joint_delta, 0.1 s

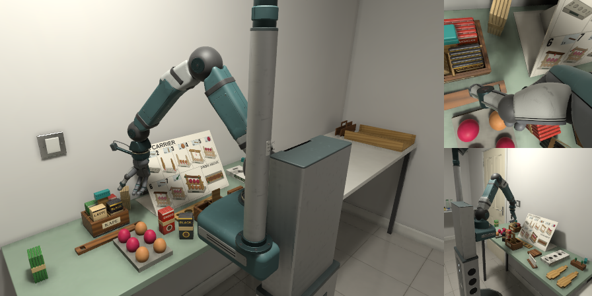R joints -21 26 110 43 77, 478 201 164, -33 50 -80, 45 -66 -60, 0, tips 77 36 107, 21 40 118, 5 44 116. Torso joints 721. Base. Camera -435 640 692, 68 -65 -34, -69 -72 0

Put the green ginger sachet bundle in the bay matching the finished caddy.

R484511485503496500t500500500i500500500m500500500 B500500500
